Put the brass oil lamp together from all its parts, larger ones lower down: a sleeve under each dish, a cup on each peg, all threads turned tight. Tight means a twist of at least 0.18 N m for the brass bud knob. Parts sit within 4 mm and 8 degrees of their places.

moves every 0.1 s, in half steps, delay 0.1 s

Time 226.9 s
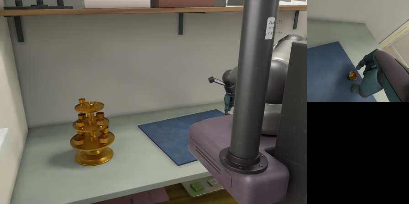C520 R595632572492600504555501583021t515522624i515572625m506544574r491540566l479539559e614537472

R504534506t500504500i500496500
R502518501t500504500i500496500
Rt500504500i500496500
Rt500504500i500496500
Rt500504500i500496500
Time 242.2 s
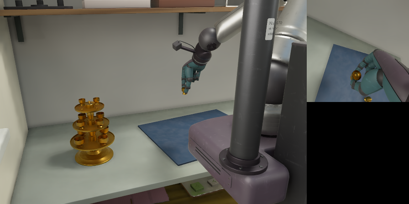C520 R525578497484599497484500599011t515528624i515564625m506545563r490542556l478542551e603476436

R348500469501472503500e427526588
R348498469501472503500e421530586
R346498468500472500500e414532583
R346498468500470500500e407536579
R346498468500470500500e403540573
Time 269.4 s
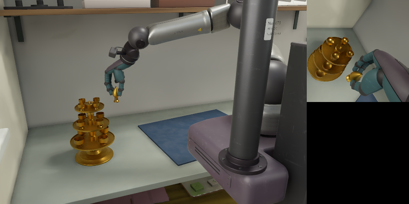C520 R458577490500600500418500557020t515527624i524562625m506563626r490543556l478541551e570508478

R383464478499458502500
R411488483501468503500
R444508489501478503500
R472512494
hold
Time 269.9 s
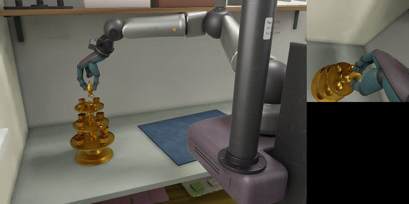C520 R436571487500600500406501534020t515527624i524562625m507563625r490543556l478541551e552515480

hold
hold
hold
R503498497t502512498
hold
R503502497
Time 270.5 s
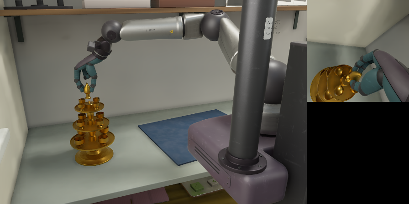C520 R435573486500600500405500532020t516527624i524562625m507563625r490543556l478541551e551517481

R503506499
R503510499
R503512499
R503512499
R503512499
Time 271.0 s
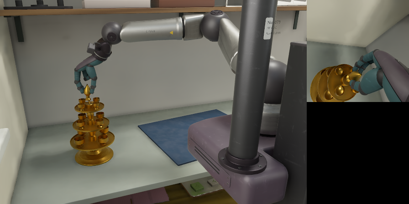C520 R435574486500600500405500532020t516527625i524562625m507563625r490543556l478541551e551517481

R503514499
R503498499
hold
hold
hold
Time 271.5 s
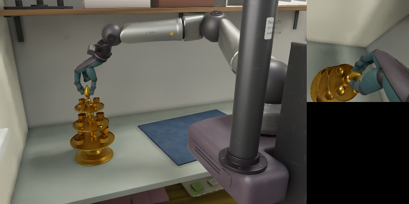C520 R434575486500600500405500532020t516527625i524562625m507562625r490543556l478541551e551518481

hold
hold
R503496497
R505490498t500513497i499495499
R507484499
R507482499
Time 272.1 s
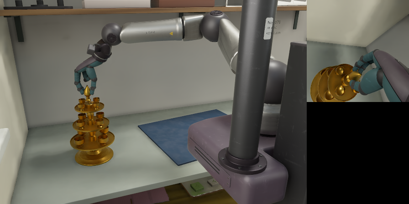C520 R435575486500600500405500532020t516527625i524562625m507562625r490543556l478541551e551518481

hold
hold
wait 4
R505498498
hold
hold
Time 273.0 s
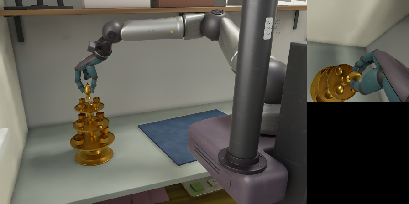C520 R435573486500600500405500532020t516527625i524562626m507563625r490543556l478541551e551517481

R504496500
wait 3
R503502499
R500506500
R500512500
R500512500
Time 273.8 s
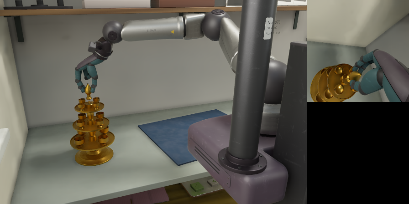C520 R435573487500600500405500532020t516527625i524562626m507563625r490543556l478541551e552517481

R500514500
R503514499
R503512499
R503508499t499513496
hold
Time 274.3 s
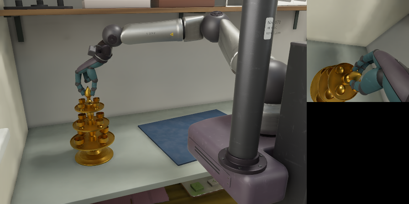C520 R435576487500600500405500532020t516527625i524562626m507563625r490543556l478541551e551518481

hold
hold
R502498501500516500500
R504498502500536500500
R504498500500568500500
R506500501500596500500
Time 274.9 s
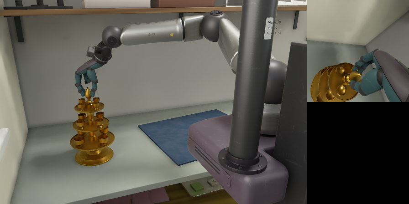C520 R435577487500600500407500538020t515527624i524562625m507562625r490543556l478541551e550517481

R506500501500616500500e424436449
R506498502502628501500
R507498503502634501500
R508498501503638499500
R508498501503638499500t502513497
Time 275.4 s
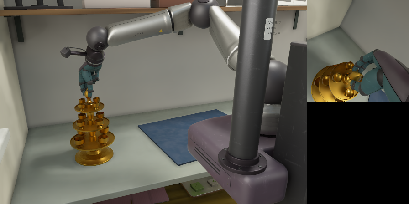C520 R435577487500600499455501589020t514527624i524562625m507563625r490543556l478541551e537506472

R509498500503638499500e375536446
R508498497503638499500
R508498497503636499500
R509500495501620498500i499496499m500496499e395558441
R507500494501598498500t501511497i499497499e414548443
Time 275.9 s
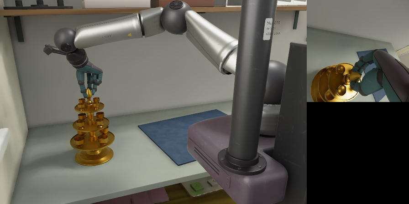C520 R436577487499600500543500590020t515526625i524561625m507562625r490543556l478541551e515511461

R504498495501552498500t500504499i500499499m500499499
R500496496500506500500t500499500i500501500m500501500
R499496497500450500500t500497500i500503500m500503500
R499496497499410502500t500495500i500505500m500505500
R499498497500382500500i500508500m500507500r500500503l501498502
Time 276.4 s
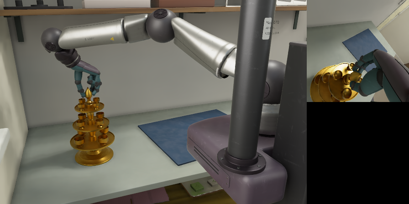C520 R436577487500600500569500572024t515524625i524563625m507564625r490543556l478541551e506514456

R502498496498370499500t499500500i500506500r500497506l500498505
R502498494500364500500t500502500m499503500r500499504l501498505
R504498495500364500500r500498506l500499503
R504498495500364500500r500499505l500500502
R504498495499364502500t500501500r500498503l500500502e621504559
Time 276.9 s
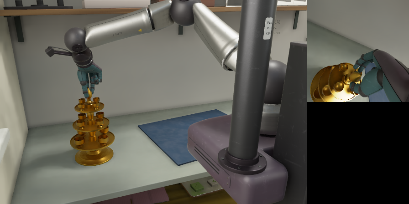C520 R435577487500600500503500600033t515523624i524570625m506570625r490541561l479539556e526503464

R504496495499364502500r500500502
R503496497499368502500t500504500i500497500m500497500l501500503
R503494499500382504500t500505500i500495500m500496500
R501494503500402504500t500505500m500496500
R501494503500432504500t500505500i500495500m500495500
